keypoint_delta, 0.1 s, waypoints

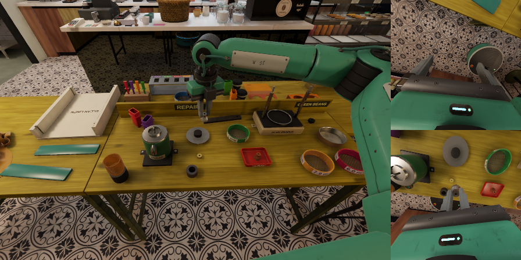R 32 370 470, 0 100 -1, 92 0 39, 17. L -616 304 140, 0 100 0, 99 0 17, 110. Base. Head -10 44. Camera 578, 0 70 72, 100 0 0

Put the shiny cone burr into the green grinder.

R446500496512500508482500495 L500500501501500499501500499 B500500500 E501500
